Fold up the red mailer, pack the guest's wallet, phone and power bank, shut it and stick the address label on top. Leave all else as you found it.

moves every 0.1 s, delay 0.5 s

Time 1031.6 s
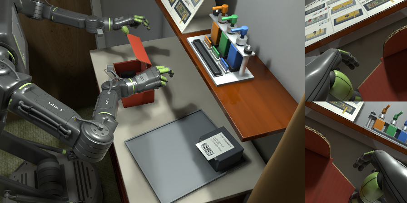C546 R514703471560567544568429517060t509509624i523585625m506584625r490540566l478539559e464669372 L491703549575566496435573477059t511490624i524416626m507416625r490459566l479461560e367689572

R493501516503486508500t505502500 L501500482494515506500e516474506
R494499514503487507500t504503500 L501500482494514504500e515480503
R494498508506490501500t503503500 L499498486495511498500t502501501
R494497502509493494500t502503500 L496496492495508491500
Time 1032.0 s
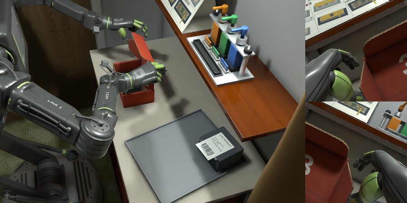C546 R506704477545575549572438530062t515507624i523585625m506584625r490540566l478539559e466665372 L488704540565575484424563485059t516490624i524416626m507416625r490459566l479461560e372674580

R494497498509495493500t501503500 L494497496496506489500
R495496499509495493500 L495497497497505490500t502500500
R495499498508496494500t499503500 L495499498497503491500t501497500i500503500m500504500
R491505495505498495500t499507500i500498500m500497500r500500499 L490505499499501493500t500497500i500499500e479543476
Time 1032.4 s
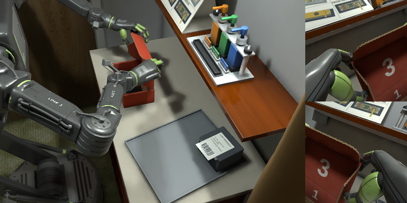C546 R503705484526577559571443542061t517508624i523585625m506584625r490540566l478539559e467662372 L489705532555576465418557497060t516491624i524416626m507416625r490459566l479461560e378663583

R487508494503499495500t499511500i500495500m500495500r500500497l501500497 L486509499500500495500t500496500m500505500e478537476
R485511494502500495500t500512499i500494500m500494499 L485511498501500495500t500496500m500504500e479533474
R486513495502500496500r500500497 L486512497501500495500t501497500i500498500m500505500
R488514495502500496500t501510499i500491500m500495499r500500497l501501498 L488513498501500495500t501496500
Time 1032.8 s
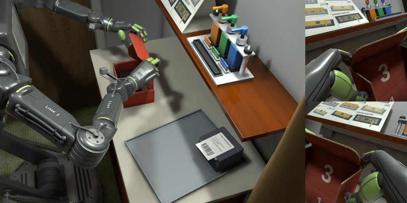C546 R501704484528566570561431540061t517508624i523585625m506584625r490540566l478539559e461671368 L487704530561566456427569501062t515493625i524416626m507416625r490459566l479461560e371678578

R490515496502500496500t501509499i499491499m500495499l501501498e492512499 L490513498501500495500t501496500m500503500
R491515496502500495500i499491500m500495500r500500497l500500498 L491513498501500495500t501496500i500498500
R491515497502499495500t501507499i499493499m500495500r500500497l500500498 L491513498501500495500t501496500m500502500
R492515497502499496500t501506499i500492499m500496500l500500498 L492513498501500495500t501500500i500499500
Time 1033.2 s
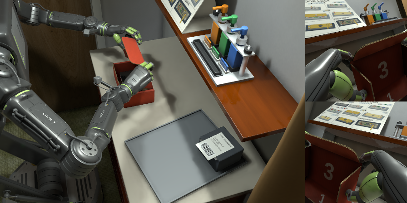C546 R496707482532560573555425538050t515517624i524584625m506579625r490540563l479539557e456679365 L482708530566561455433574502055t514488625i524414626m507421626r490459566l479461560e362694568

R493514498501500497500i500492499m500496500r500501497l500501498 L494512498501500495500t501496499i500503499m500503499r500500498l500499499
R496508499500500498500t501504500l500501498 Lt502492499i499506500m500505499r500500497l501500497
Rt501501500m500498500 L499501499t502490499i499506500m500506499l501499497
R499502500t501499501i500496500m500499500r499501499l500501499 Lt502490499i500505500m500506499r500500497
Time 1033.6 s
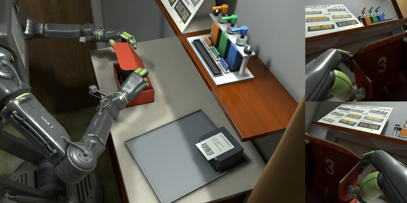C546 R492713480535556575549421536036t515525623i523578625m506573624r490540560l479540555e452684364 L477714529570557456438579503049t514483624i524412626m507425625r490459566l479461560e355705556

Rt501497501m500501500r499501500l500500501 Lt502491499i500505500m499506499r500500497l501499497
Ri500497500r500501502 Lt501492499i500505500m499507499
Rt501497501i499498500r500500503l501499503 Lt501495499r500500497l500500498
Rt501497500r500499503l501499503 Lt501498500r500500497l500500498
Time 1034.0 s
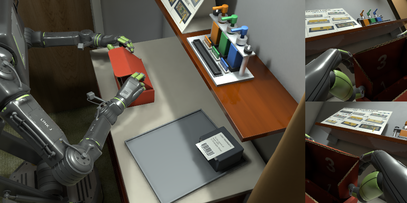C546 R490717479537553576546418535031t515528623i524576625m506571624r490541557l479541552e449687365 L476718529573553457443582504042t514479624i523416626m507428625r490459564l479461558e353711546

Rt501497500m500501500r500499503
Rt501497500i500499500m500501501r500499503l500499502 Lt501501501i500499500m500504500r500499499l500499499
Rl500499502 Lr500499501l500500501
Rt501498501r500500502 Lt501501501r500499502l500500502
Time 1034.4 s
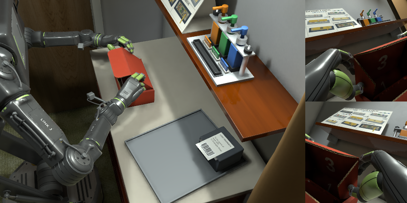C546 R490717479537553576546418535032t514526624i524575625m506571624r490542558l478541553e449687365 L476718529573553457443582504029t514471623i523422626m506432625r490459561l479460555e353711546

Rr500500502l500500502 Lt501501500m500502500r500500503l500501503
Lt501501500
Rt501499500 L496494511500501501500t501503500i501499500m500499500r500500502
Rr500500501 L490485530500501502500t501510501i501497500m500492500r500500502l500500502
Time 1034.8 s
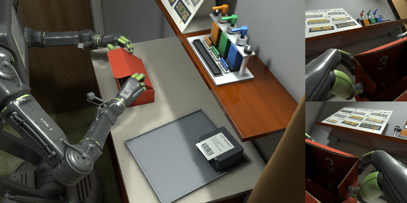C546 R490718479537554576546418535035t514523624i523575625m506572625r490541562l479540556e449687365 L476718529573553457443582504029t514472624i523422626m506434625r490459559l479460553e353711546

L487475534501504507500t501516501i500495500m500484500l501501503e492466545
L487470521502509516500t500515500i500495500m500483500r499500502
L490469506503510522500r499500502l500500502
Rl501500501 L491472498504508524500
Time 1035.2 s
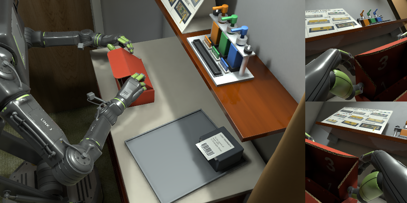C546 R490718479537554576546418535037t514522624i524575625m506573625r490541564l478539558e449687365 L475718529572553456442582505030t514473624i523422626m506434626r490459562l478460556e353711546

L492478494504503522500
L493483492505497519500r500501501
L494486490505495516500
L495488488506493515500
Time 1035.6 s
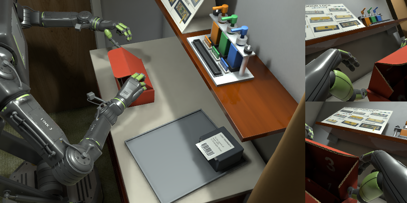C546 R490718479537554576546418535038t514522624i524575625m506573625r490541565l478539558e449687365 L471709540562563453433574510052t515486625i524417626m506420626r490459564l479461558e351696565

L497491486507491516500
L500491485508489516500
L502492481509487517500
L505493475510486518500
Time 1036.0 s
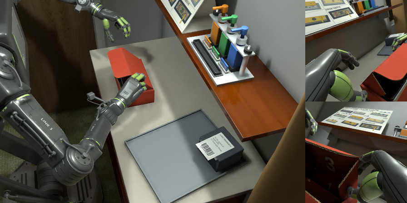C546 R490718479537554576546418535037t514522624i524575625m506573625r490541565l479539559e449687365 L466700538534583456412545517059t515490624i524416626m506416626r490459566l478461559e357666584

L509497469510486518500
L513500464511486519500
L515502461511485520500
L515506461511486519500
